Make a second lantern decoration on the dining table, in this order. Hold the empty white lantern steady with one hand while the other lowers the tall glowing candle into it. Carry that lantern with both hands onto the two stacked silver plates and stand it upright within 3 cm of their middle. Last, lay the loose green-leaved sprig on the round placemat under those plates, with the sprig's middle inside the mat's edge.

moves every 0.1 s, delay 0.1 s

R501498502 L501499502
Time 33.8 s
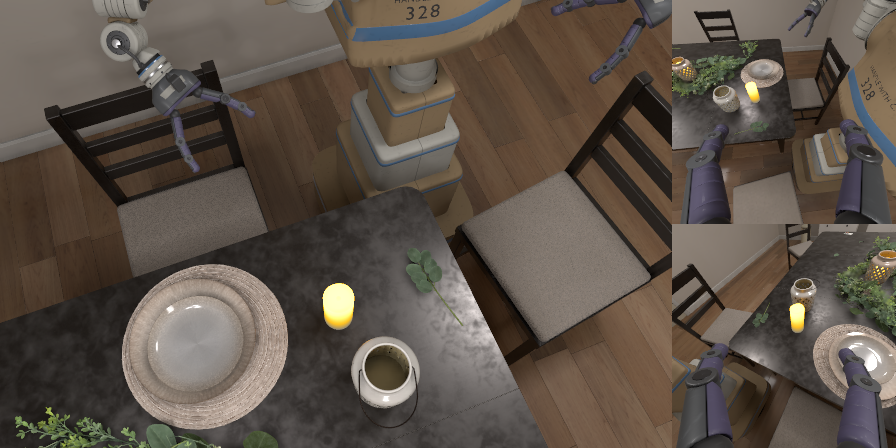C565 R446726398565559451432515428126t500426646i500574647e416698484 L603686421423561480472497596126t500575646i500426647e670647498

Lt500502499i500498499
Lt500510494i500490495
Lt500519488i500480489
R500499501 Lt500523483i500475484
Lt500519485i500480486
Lt500510491
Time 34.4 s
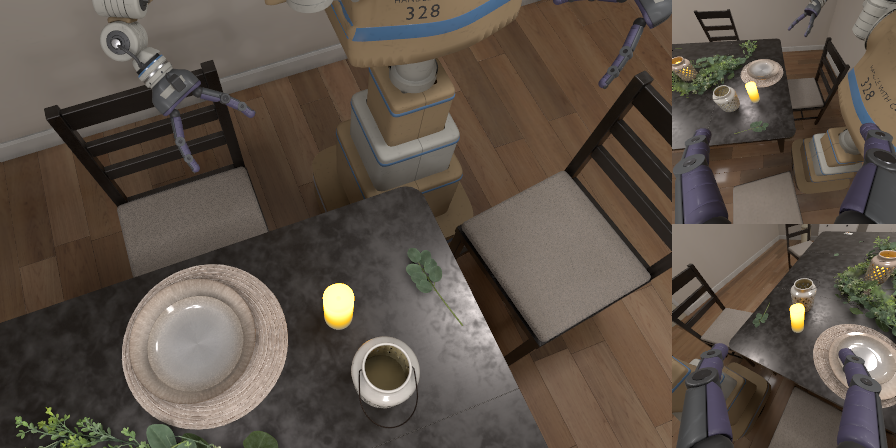C565 R446726398565559452432515428126t500426646i500574647e416698484 L603686421423561480472497596126t500598630i500403633e670647498

hold
hold
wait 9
R503498499499499501500t500501500i500499500 L501499501t500499501i500501501
R515496488493493506500t500505500i500495500e498494492 L503498500499499501500t500495504i500505503
R529494475486487511500e495494483 L506498498499497501500
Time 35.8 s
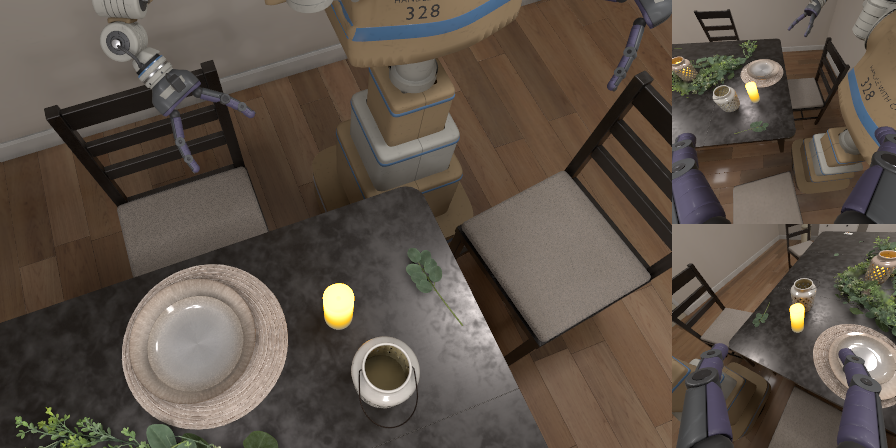C565 R446726397565559452433513427126t500426646i500573647e416697483 L603686421423561480472497596126t500601627i500398629e670647498

R539493467482483515500t500505500i500496500 L509498496499496502500t500496504i500505503
R543493464480482516500t500504500i500497500 L510498495499496502500t500498501i500501500
R543492463479481516500t500506502i500490503 L510497495498496502500t500493504i500508505e507506503
R542492462479480516500t500501500i500498500 L510497496498495502500t500498502i500503502e507507503
R542492463479481516500t500507502i500487502 L510497496498495502500t500494504i500508505e506505504
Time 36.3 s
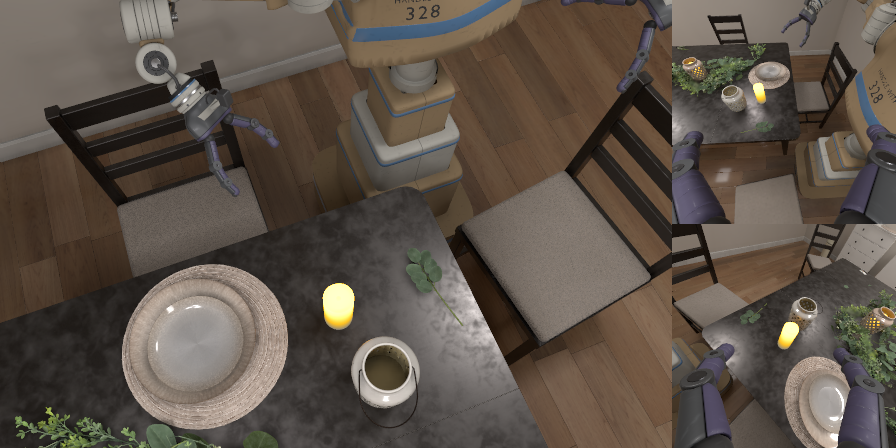C565 R466723379564561453462472412113t500435647i500564648e414694463 L608685418423557473466498594126t500593632i500406634e673649500

R543492463479481517500t500498499i500503498 L511497495498495502500t500490506i500515508e504504503
R544492462478481517500t500506501i500491501 L511497495498495502500t500501499i500498498e504504503
R543493462479481517500t500496498i500507498 L511498495499494502500i500494496e504504503
R541492463479481516500 L511497495498494502500e505505502
R539493464479481516500 L511497495498495502500e505506502
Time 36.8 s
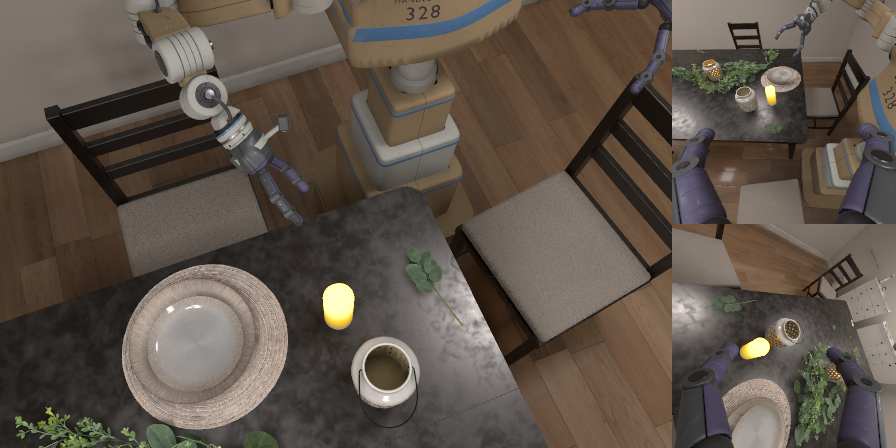C565 R488720359562562453506436423107t500437647i500560648e421692436 L613684414424554464457499590126t500592634i500409635e675651502

R536495466479481517500 L511498495498495502500e505507501
R532497467479480517500 L511498494498494502500e505507500
R527499469480480517500 L510498494498494502500
R524501470481480517500 L510498494498495502500
R521503472481480518500 L510498494498495502500
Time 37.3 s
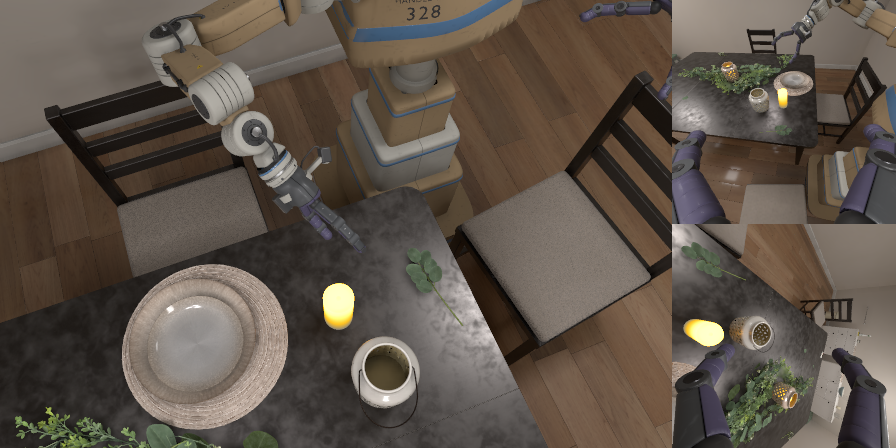C565 R505720341561563453549423460115t500433646i500565647e435691416 L618684410426550455448500586126t500594632i500406634e678654503

R519503473481479518500 L510498494498494502500
R516504475481480517500 L510498494498494503500
R514506475481479518500 L510498494498495503500
R512507476481479518500 L510498493498495502500
R510507477482479518500e529489484 L509499493498494502500
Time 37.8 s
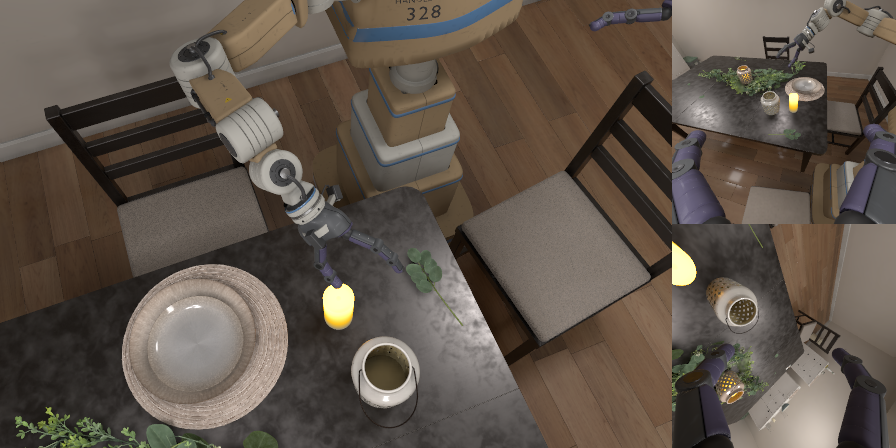C565 R514723327558567454578438508115t500433646i500565647e449687405 L624683406428545447440501580126t500594632i500406634e680657504

R509507477482479518500e529489486 L509499493499494502500
R509507477482479518500e533489486 L509499493498494503500
R509508478482479518500 L509499493498494503500
R509507478482479518500 L509499493498495502500
R509508478482479518500 L508499493498495502500
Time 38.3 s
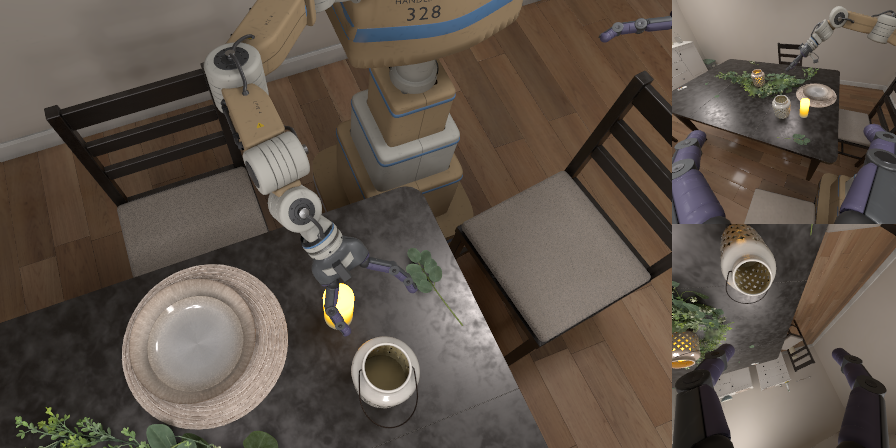C565 R519728314554570454580473554115t500433646i500565647e465682399 L628683401433540438432500574126t500594633i500406634e681659505

R508507479483481517500 L507499494498495502500
R505504487488488511500 L504499497
L502498500
R499499502499500501500 L499498502
hold
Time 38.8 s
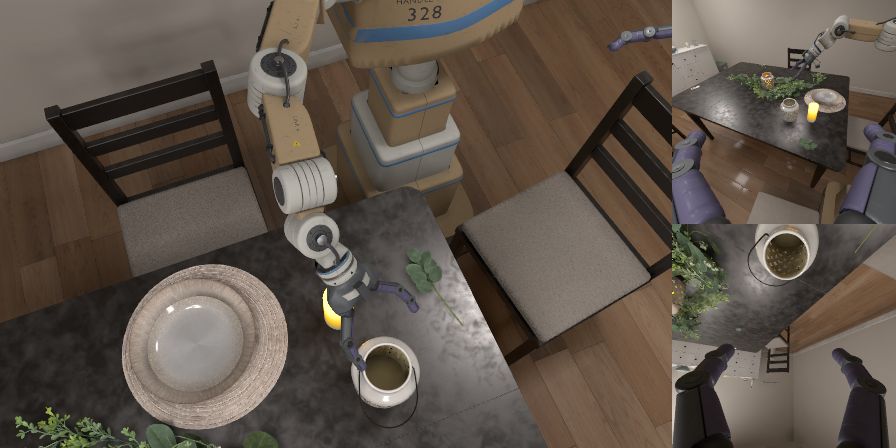C565 R521731306551572452568500573115t500433646i500566647e476681396 L631683398435538434429500570126t500594633i500406634e681660505

R500499503500500500500
hold
hold
R499499504 L499498502
R499498506
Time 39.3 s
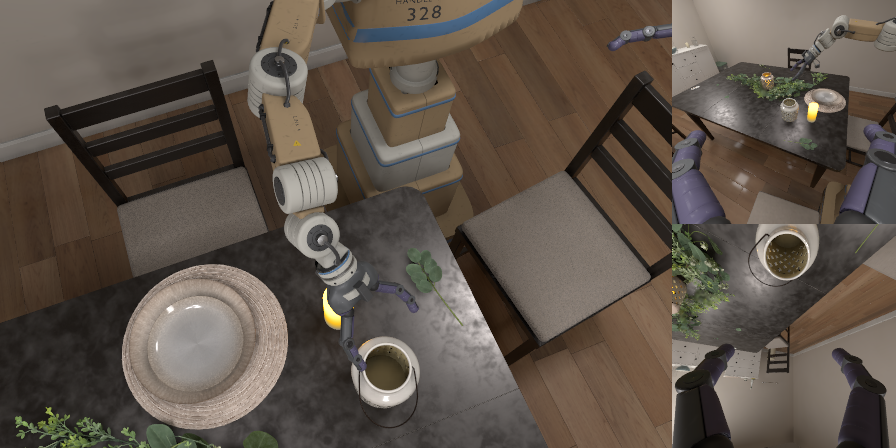C565 R521731306551572452568500573115t500433646i500566647e476681396 L631683398435538434429500570126t500594633i500406634e681660505

L499497503
L499498502
hold
hold
hold
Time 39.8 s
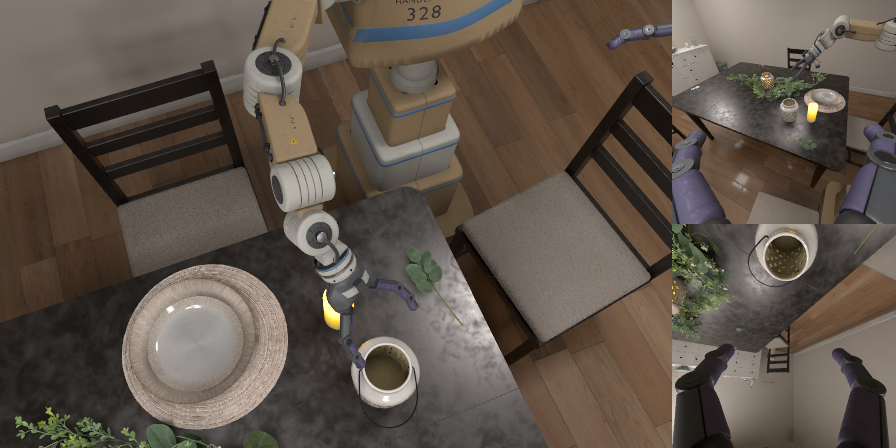C565 R521730307551572452568500573115t500433646i500566647e474681397 L631683398435538434429500570126t500594633i500406634e681660505

R500503503e506505499 L500503502e502508497
R500510503e507513498 L500510502e504520495
R500518503e507521498 L500518501e506531494
R500523502e505525498 L500523501e506535494
R499525502e504527498 L500525501e505535494
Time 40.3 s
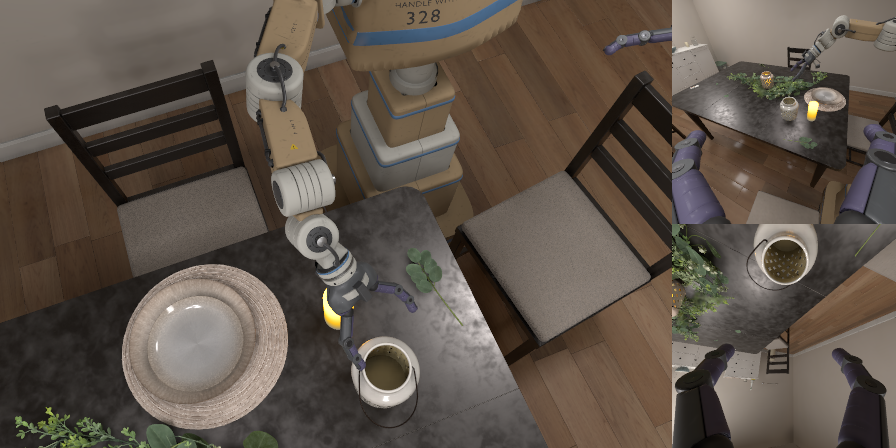C565 R521736307551572452568500573115t500433646i500566647e475689396 L631689398435538434429500570126t500594633i500406634e684670504

R499525503e503526498 L500524502e504533495
R499522503e504524498 L499521502e503530494
R500518503e505521498 L499518502e502527495
R500518503e505521498 L499519501e502527494
R500517503e504520498 L500518501e502525494
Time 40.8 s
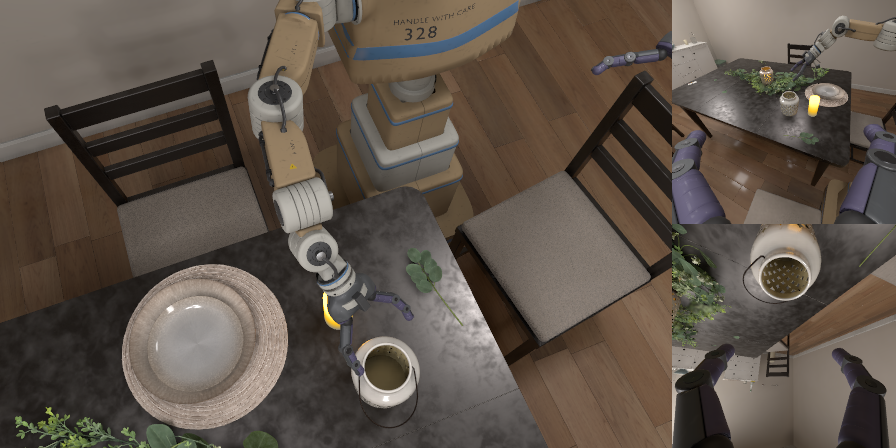C565 R521748307551572452568500573115t500433646i500566647e474701395 L631701398435538434429500570126t500594633i500406634e686686502

R499516503e504518498 L500515501e501522495
R499514503e504517499 L499514502e501521495
R499516503e504518498 L499515502e501524495
R500516503e504519498 L499516501e501527493
R500513502e505518498 L500512501e501526492
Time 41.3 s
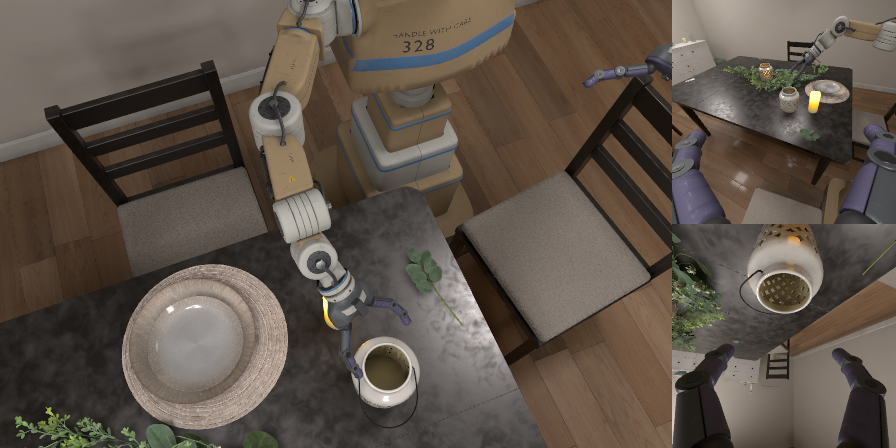C565 R521758307551572452568500573115t500433646i500566647e474711395 L631710398435538434429500570126t500594632i500406634e687699501

Re506512499 L500507502e501521493
Le500511494
L499498502
hold
hold
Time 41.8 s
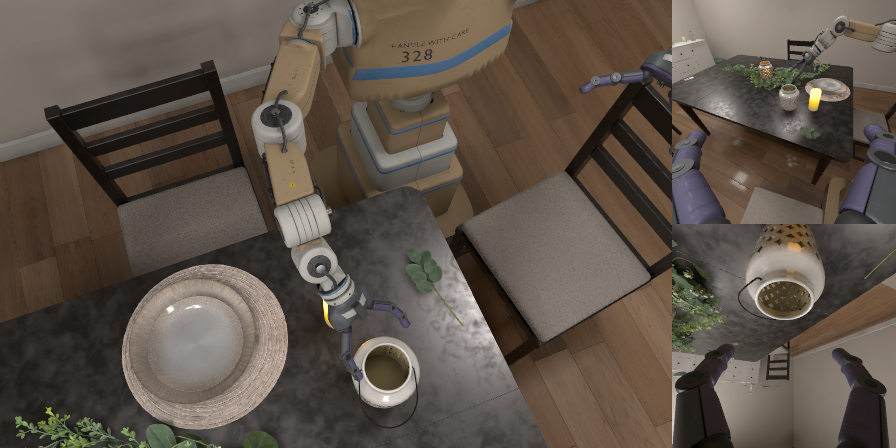C565 R521760307551572452568500573115t500433646i500566647e474713395 L631713399435538434429500570126t500594633i500406634e687704499

R502512503501506501500
R504522502502512502500
R504526502502515502500
R504522501502513501500
R502513502501508500500
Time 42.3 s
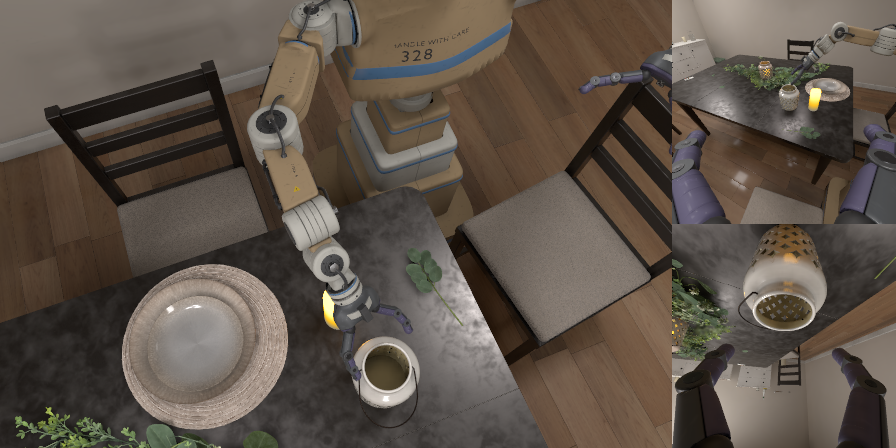C565 R522769307541574447579500562115t500433646i500566647e472719395 L631713398435538434429500570126t500594632i500406634e687704499

hold
R499499502500501500500
hold
R500501501
R502511498
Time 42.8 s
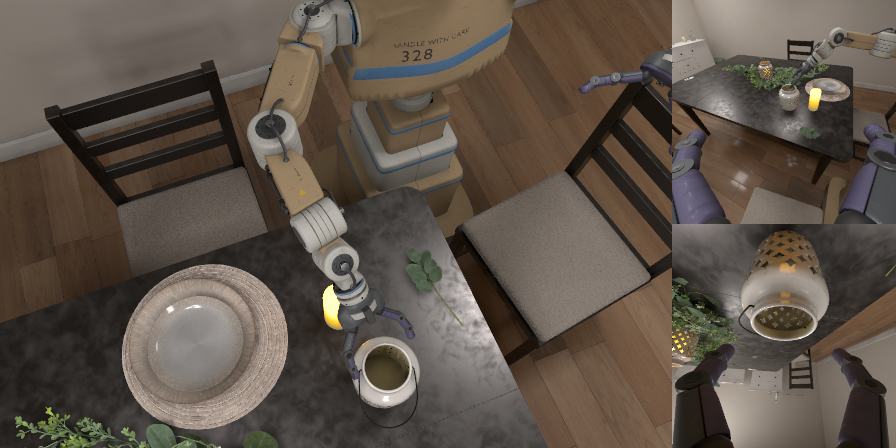C565 R523771307538575446582500557115t500433646i500566647e472720395 L631713398435538434429500570126t500594632i500406634e687704499

R504522495
R505527494
R504524494499500500500
R504519495
R502514497
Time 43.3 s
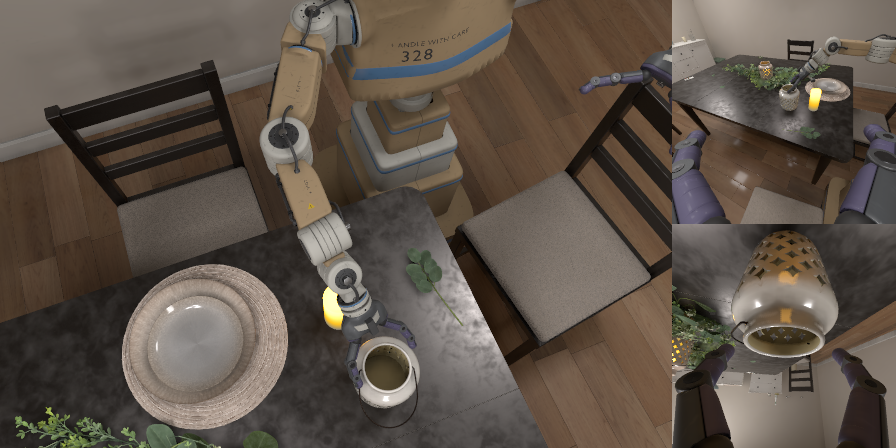C565 R525783303539575446582500558115t500433646i500566647e479726393 L631713398435538434429500570126t500594633i500406634e687704499

R501507500
hold
hold
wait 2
Rt500507500i500495500
hold
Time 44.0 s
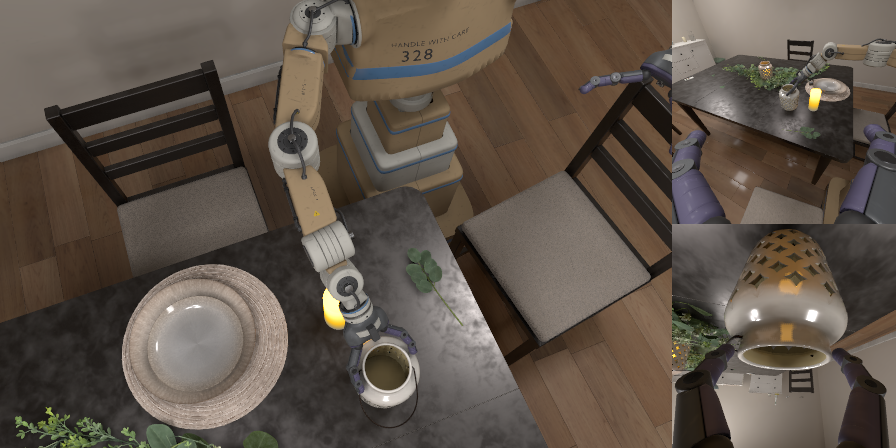C565 R525786302539574445582500558113t500435646i500565647e480727393 L631713398435538434429500570126t500594632i500406634e687704499

Ri500495500
Ri500495500
Ri500495500
Rt500501500i500495500
Rt500503500i500495500
Rt500504500i500495500
Rt500504500i500500501
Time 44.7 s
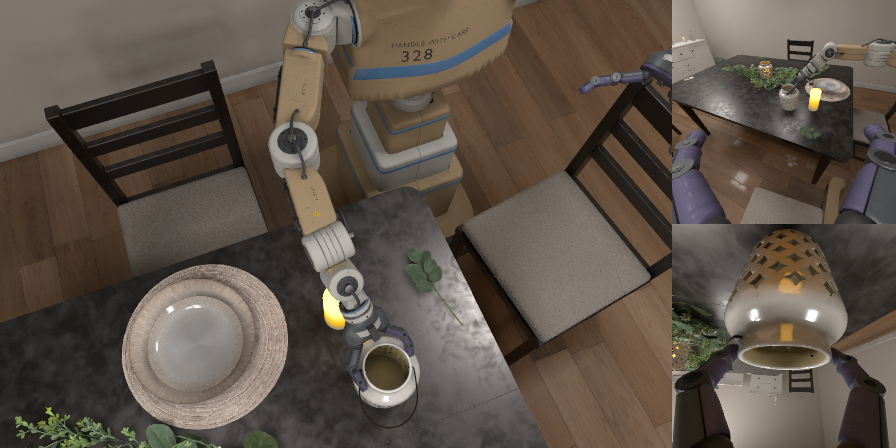C565 R525786302539574445582500558097t500442646i500556646e480727393 L631713398435538434429500570126t500594633i500406634e687704499

Rt500503500
Rt500508501i500484501
Rt500519501i500466498
Rt500529499i500454493
hold
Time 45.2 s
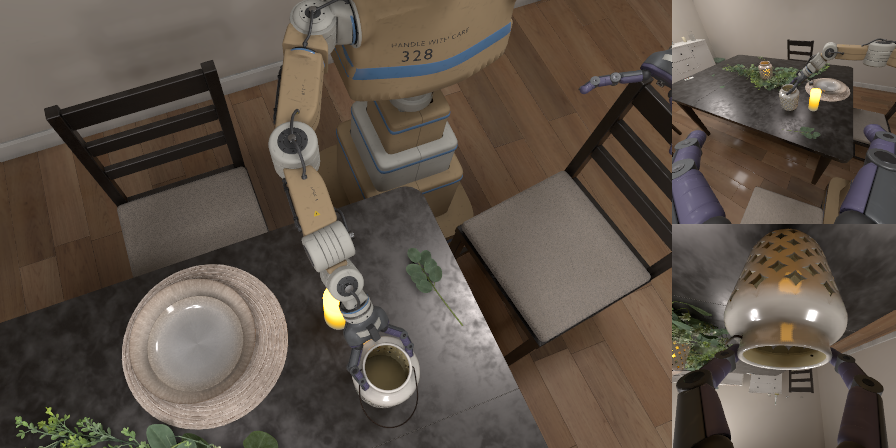C565 R526786302539574445582500558092t500445646i500554647e480727393 L631713399435538434429500570126t500594633i500406634e687704499

Rt500529498i500456493
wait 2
R499496503i500455493
R500493504
R503493506
R506493509
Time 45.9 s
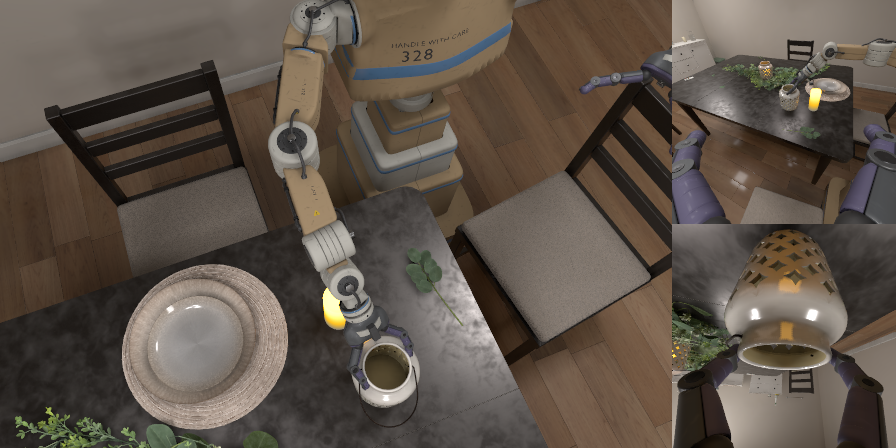C565 R526785303538575446582500558091t500446646i500554647e479727393 L631713398435538434429500570126t500594633i500406634e687704499

R509494513
R511493517
R516495522
R519496526
R523497529
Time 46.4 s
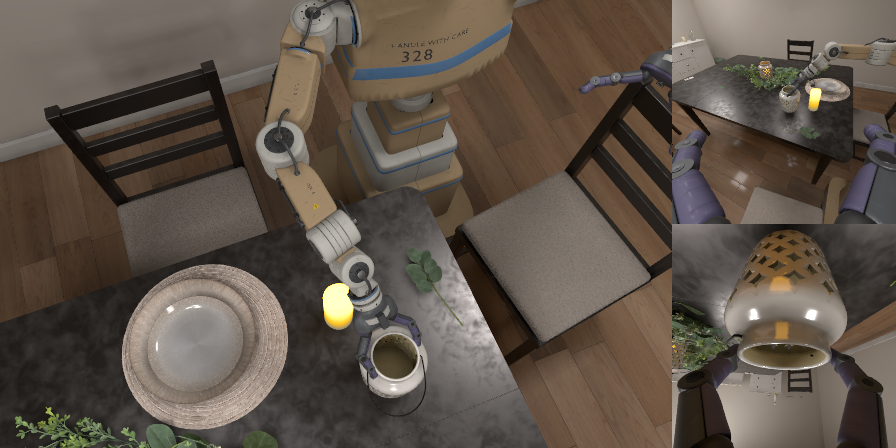C565 R532784310538574445582500558091t500446646i500554647e473728394 L631713398435538434429500570126t500594632i500406634e687704499

R524497531
R524497531
R524497531
R521497527
R516497521
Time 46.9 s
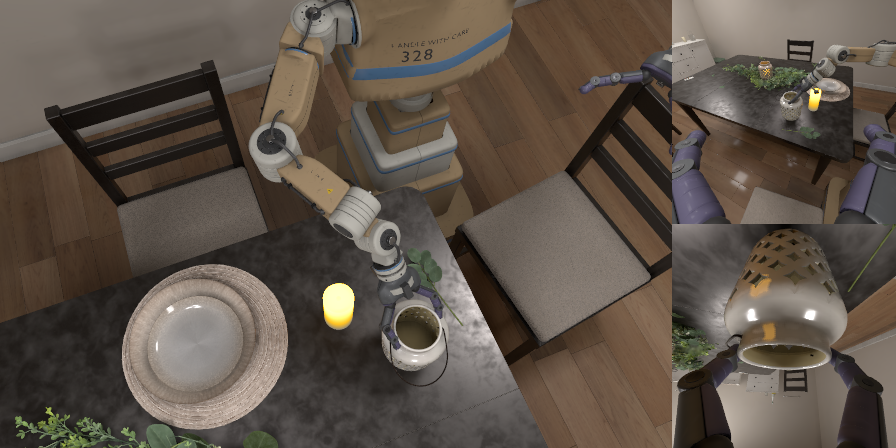C565 R544784325538574445582500558091t500446646i500554647e472730395 L631713398435538434429500570126t500594633i500406634e687704499

R511497516
R508498512
R505501507
R502503504
R500502502
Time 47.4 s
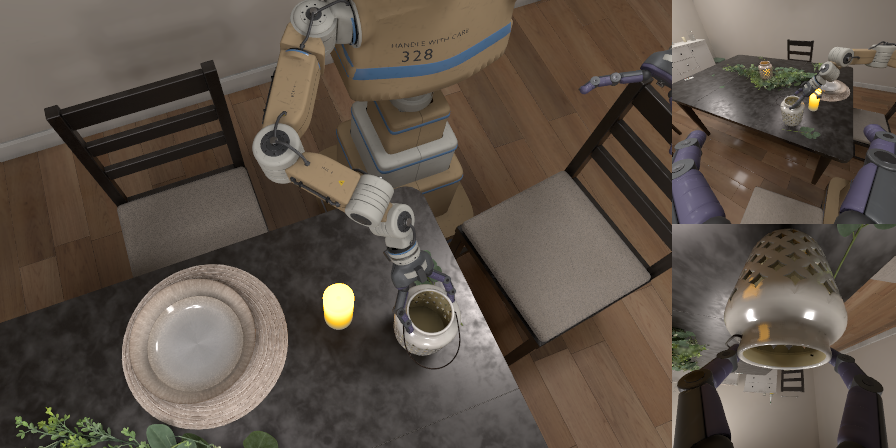C565 R549785331538574445582500558091t500446646i500554647e473731394 L631713398435538434429500570126t500594633i500406634e687704499

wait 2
R499500501t500522499i500466497
Rt500507500i500488500
Rt500499500i500501500
Rt500497500i500503500
Rt500495500i500504500
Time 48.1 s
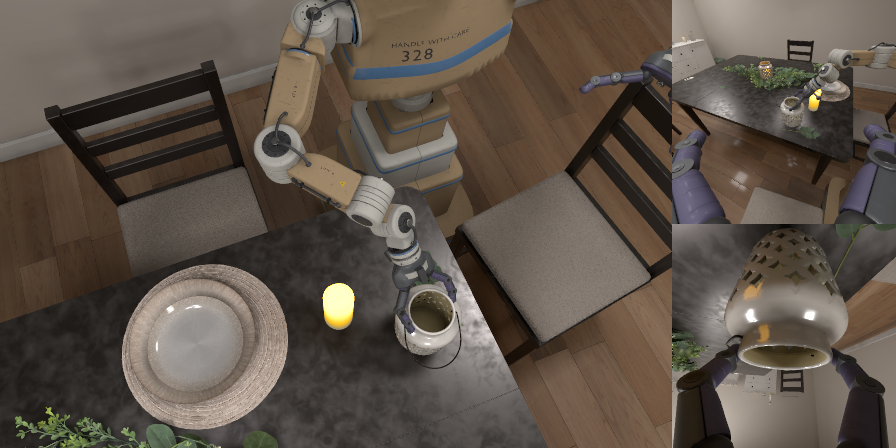C565 R549786331539574445582500558096t500444646i500557647e474732394 L631713399435538434429500570126t500594633i500406634e687704499

Rt500489500i500510500
Rt500491500i500511500
Ri500506500
Rt500499500i500500499
Ri500497500
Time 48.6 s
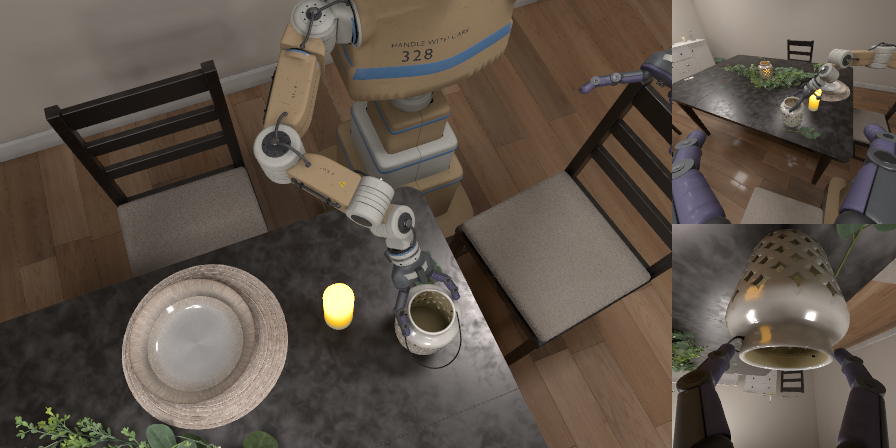C565 R549786331539574445582500558116t500434646i500566647e473732394 L631713398435538434429500570126t500594633i500406634e687704499

Rt500501500
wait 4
R499498501
R499498500
hold
hold
R499498501
hold
R497491503
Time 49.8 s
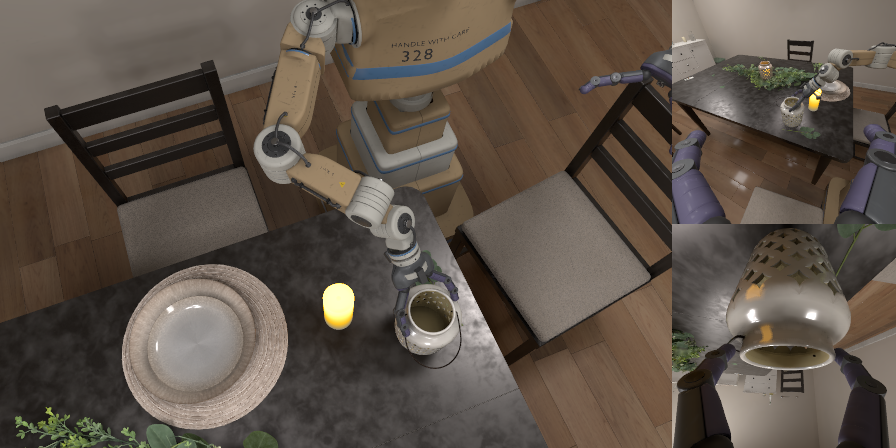C565 R549786330539574445582500558113t500434646i500565647e473732394 L631713398435538434429500570126t500594633i500406634e687704499

R495478507
R494465510
R493459512
R493467510
R496482506
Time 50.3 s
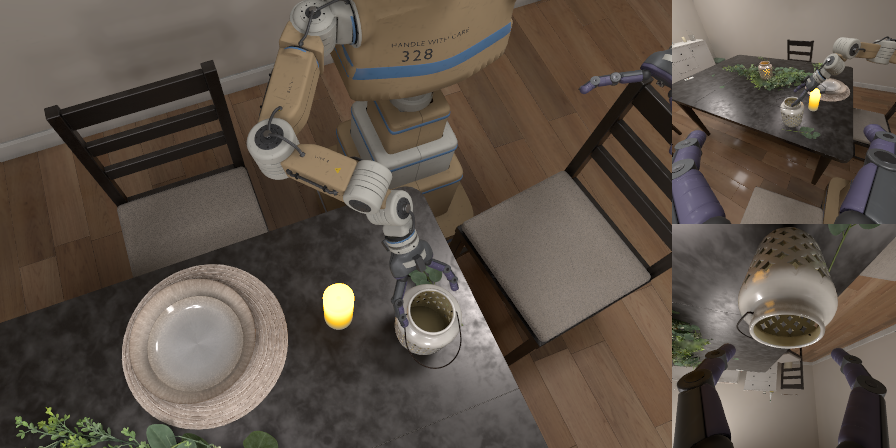C565 R547772334539574445582500558113t500434646i500565647e470724395 L631713399435538434429500570126t500594633i500406634e687704499

hold
hold
hold
R494497504497490508500t500511500i500490500e501492501
R489495507495481516500t500506501i500490502e499485500
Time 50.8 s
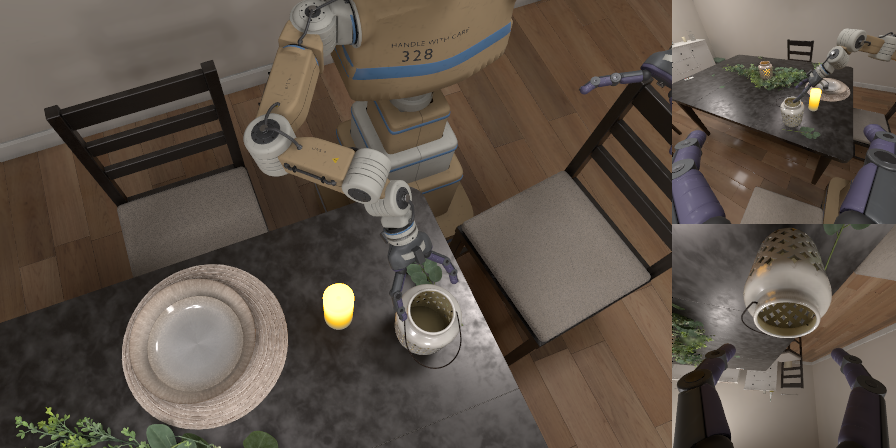C565 R546770335538575446581501559113t500435646i500564647e470723395 L631713398435538434429500570126t500594632i500406634e687704499

R486494508494476520500t500502500i500496500
R485495508494476520500t500499500i500496500
R485494508494475521500t500500499i500498499e503482501
R486494508495476520500t500502499e503479502
R486494508495476520500t500504500e504481502
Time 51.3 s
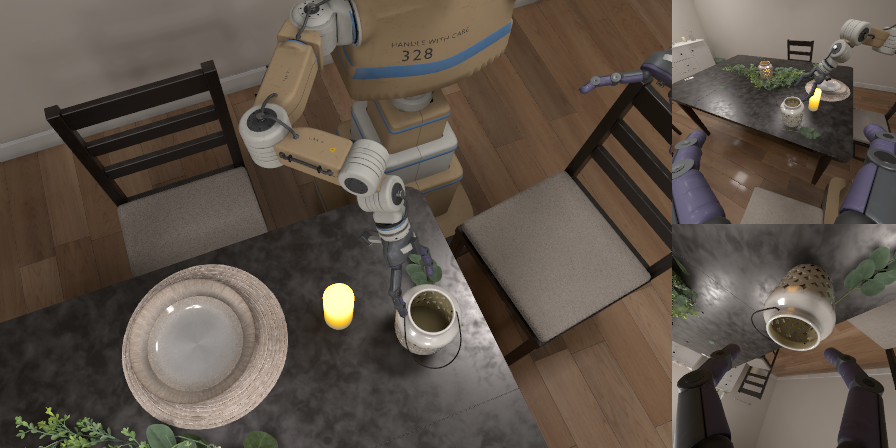C565 R539768339532582452543532584097t500441646i500555647e469714396 L631713398435538434429500570126t500594632i500406634e687704499

R486495508494476520500t500508501i500489501e504479503
R485496508494476521500t500517501i500474499e505477504
R484496508494477521500t500503500i500494500e505476505
R483497509494477522500t500496499i500509499e506476506
R483498508494477522500e507479505
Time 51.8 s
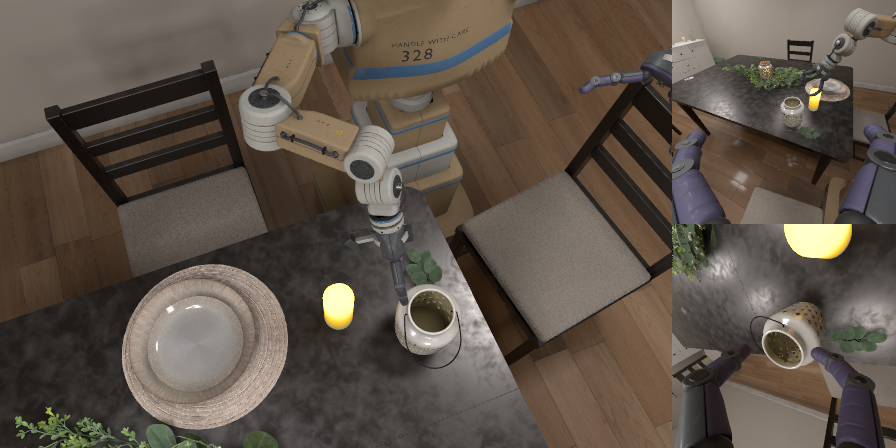C565 R531766342521587455491548587071t500452647i500540647e470702399 L631713398435538434429500570126t500594632i500406634e687704499

R482499508494478522500e507479506
R481500508494478523500
R480501508494479523500
R480502508494480523500
R478504507494480524500e507488504
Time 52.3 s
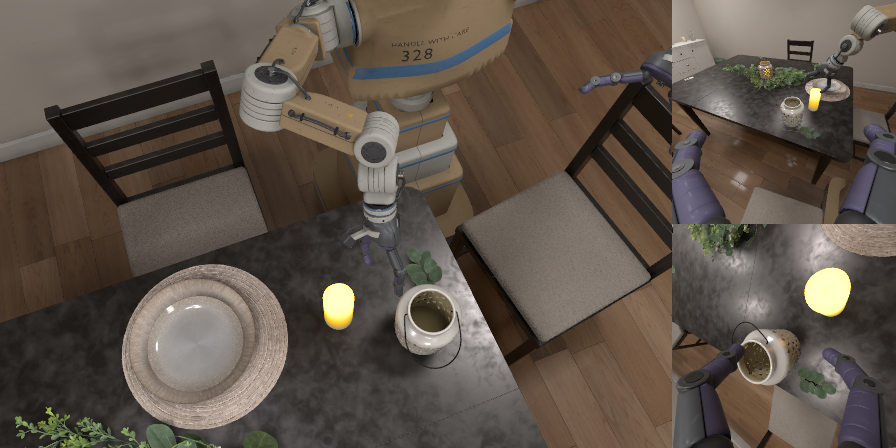C565 R521767346504587450440542568092t500445646i500554646e471695401 L631713399435538434429500570126t500594633i500406634e687704499

R478504507493480524500e507487505
R477504508493480524500e505491503
R476505508493481524500e504497501
R476506507493481524500
R477506507493482523500
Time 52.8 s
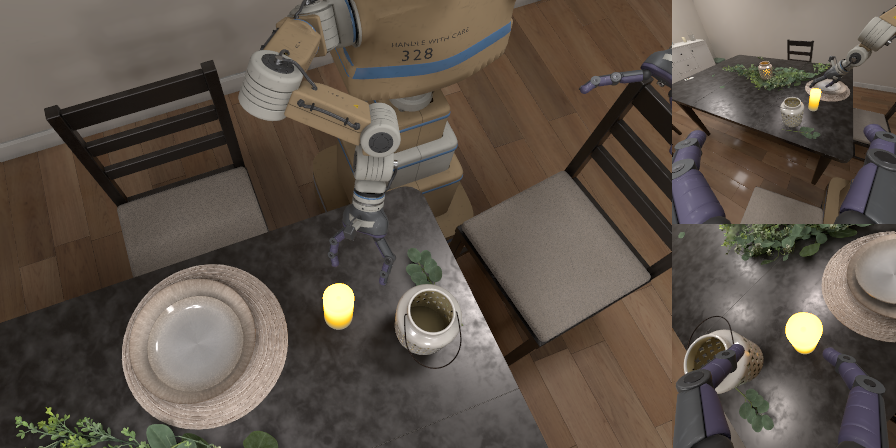C565 R509770349488578438408514536092t500445646i500554646e472691403 L631713399435538434429500570126t500594633i500406634e687704499

R486502504496488514500
hold
R499499501
hold
R499501500t500503500i500499500
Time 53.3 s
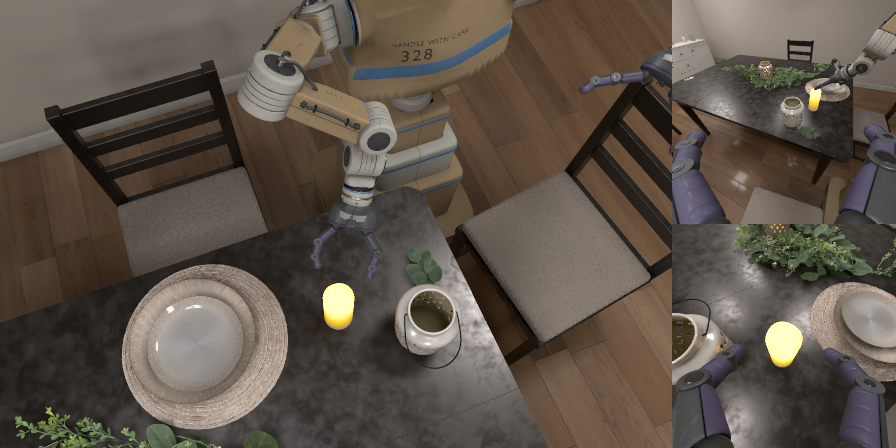C565 R504771350484572433402500522092t500445646i500554646e472691403 L631713398435538434429500570126t500594632i500406634e687704499

R496513492t500508501i500490501
R494526483499501500500t500504500i500496500
R492533479t500509500i500487500
R492532479t500499500i500502500
R493525483t500498500e493527492
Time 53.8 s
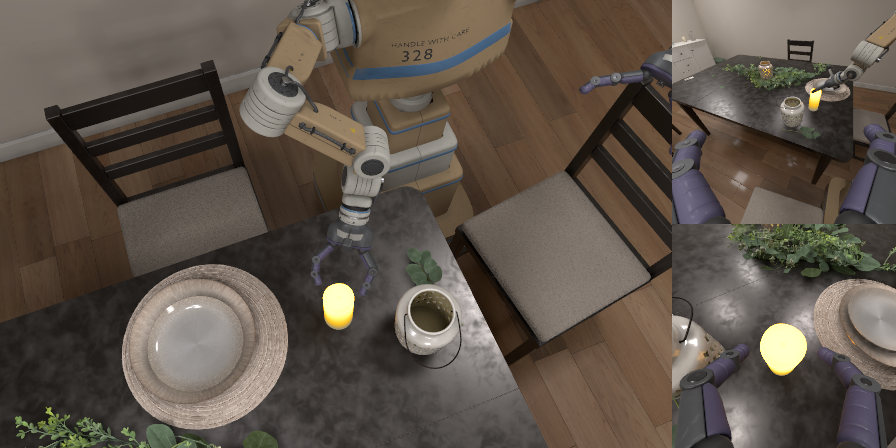C565 R502783342483572433403499523074t500454646i500545647e472700399 L631713398435538434429500570126t500594633i500406634e687704499

R495518488e491525494
R497509495e493516497
R499503499
hold
hold
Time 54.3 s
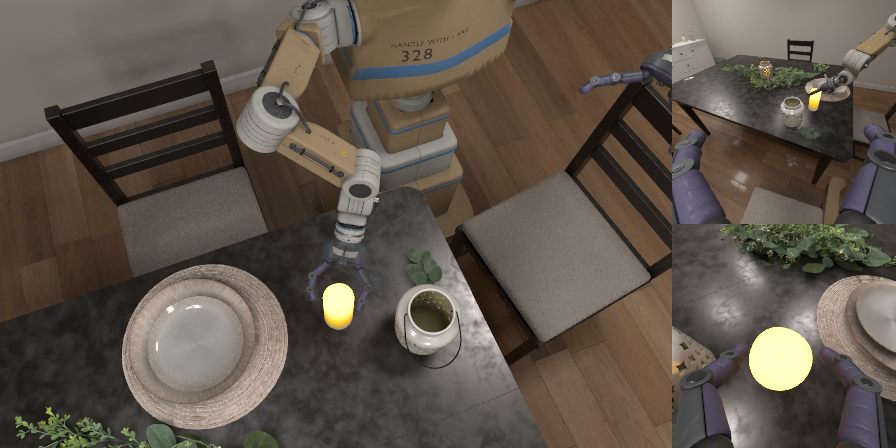C565 R501789338484572432403500523084t500450646i500550647e470707397 L631713399435538434429500570126t500594633i500406634e687704499

hold
Rt500506500i500496500
hold
Ri500496500
Ri500496499
Ri500496498
Ri500495496
Rt500496500i500494494
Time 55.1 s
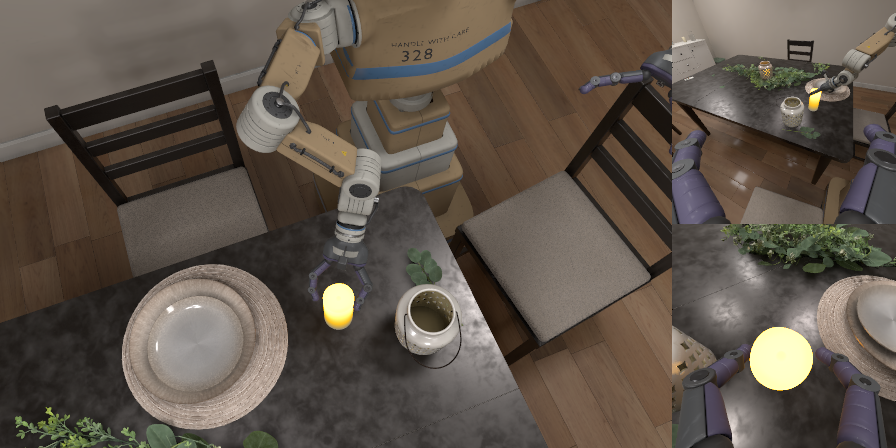C565 R501789338484572432403500523071t500455646i500543645e470707397 L631713398435538434429500570126t500594633i500406634e687704499

Ri500495494
Ri500496494
Ri500496494
Ri500496494
Ri500496494
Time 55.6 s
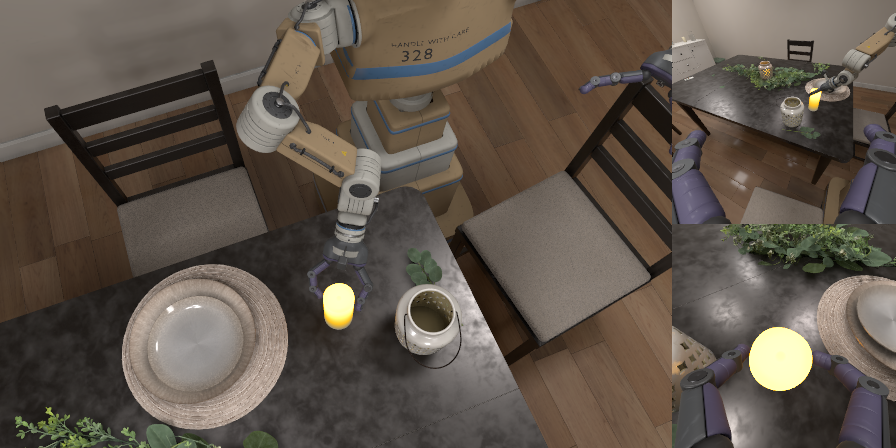C565 R501789338484572432403500523067t500451646i500535636e470707397 L631713398435538434429500570126t500594633i500406634e687704499

Ri500496495
Ri500496497
Ri500495498
hold
Rt500501500i500499500
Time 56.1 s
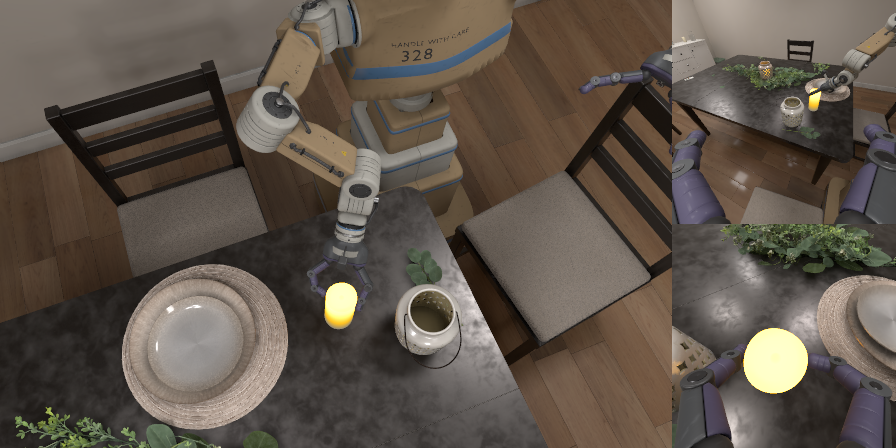C565 R501789338484572432403500523062t500451646i500530631e470707397 L631713398435538434429500570126t500594633i500406634e687704499

Rt500505500i500497499
Rt500509499i500494498
Ri500493498
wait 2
R499489501t500513499i500487495
R500478501t500521498i500481492
R500466501i500480492
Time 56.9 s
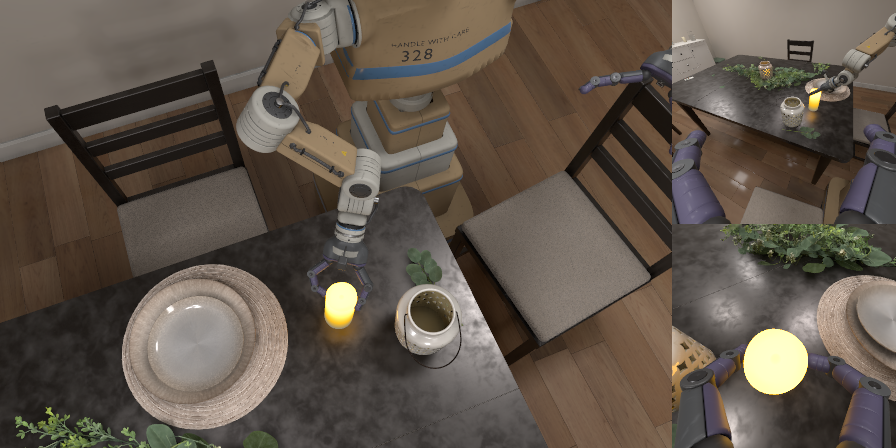C565 R501787338484572432403500523058t500454646i500529630e469705398 L631713398435538434429500570126t500594633i500406634e687704499

R500458502t500521497i500482493
R500451502
R500446501e497472513
R503445500500499500500i500482494e502466516
R508445499500497500500e505468516
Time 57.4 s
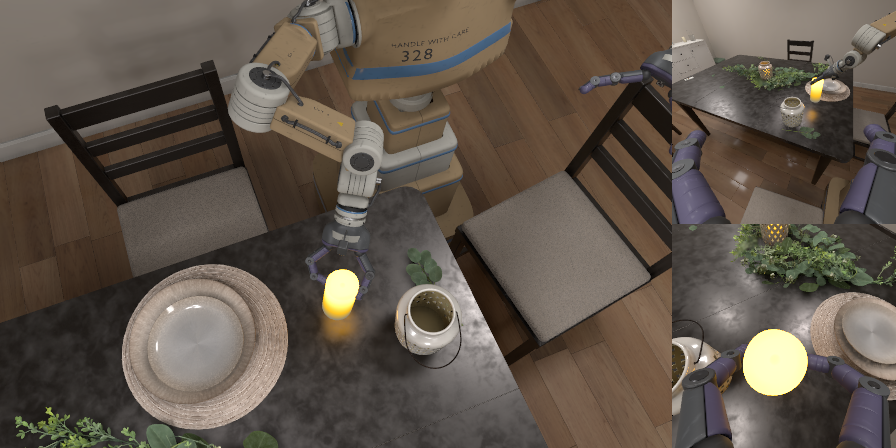C565 R501764338484572432403500523057t500455646i500528629e467691404 L631713398435538434429500570126t500594633i500406634e687704499

R520452498500493500500e508476511
R530462496500489500500e512485506
R541474493500485500500e516491501
R546486492500482500500e517499496
R548493492500481500500e516506492
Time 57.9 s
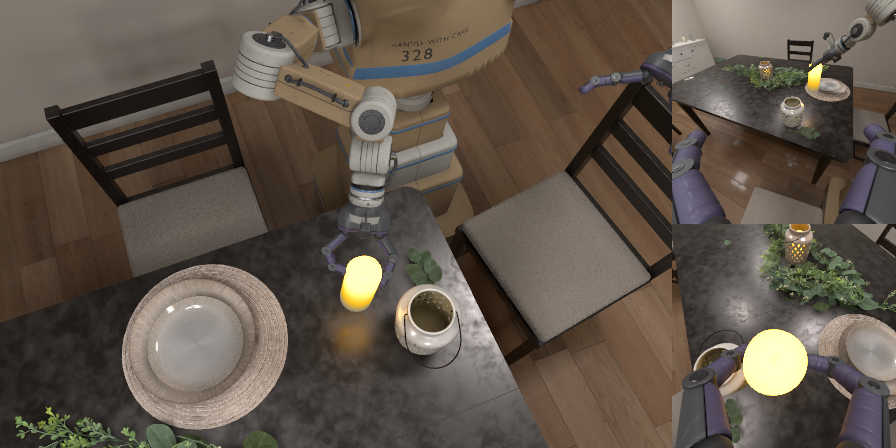C565 R516745335497572431400500504057t500454646i500528629e473684407 L631713398435538434429500570126t500594632i500406634e687704499

R548498493500481499500e517508491
R548500493500482499500
R546499493499482499500
R540499494499484499500
R531498495499488499500
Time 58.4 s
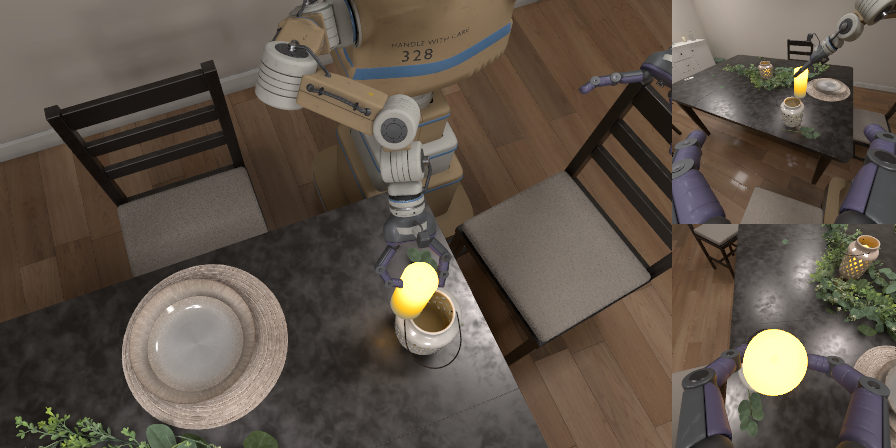C565 R541744331519572434404500472057t500454646i500528629e482687404 L631713398435538434429500570126t500594633i500406634e687704499

R516499498500493500500
hold
R499499501
hold
hold
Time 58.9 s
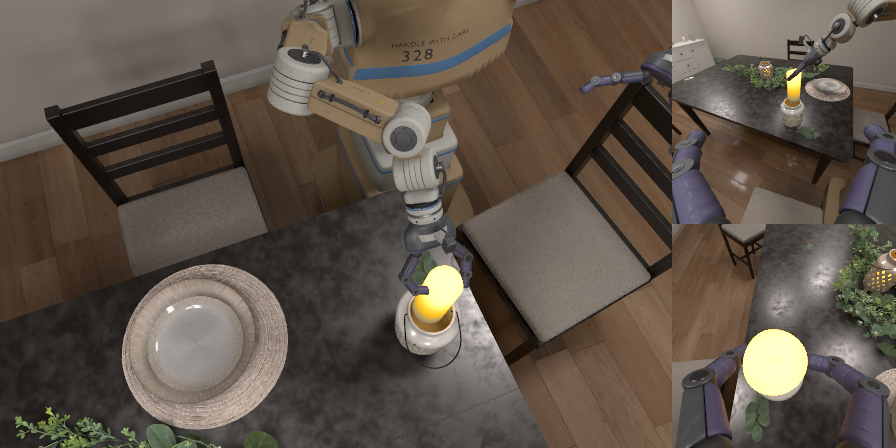C565 R548744330525572435407500464057t500454646i500528629e484687403 L631713399435538434429500570126t500594632i500406634e687704499

hold
L499500501
L499501501
Re502504500 L499504501e500508495
R499497501i500483495e502506501 L499506501e500512495
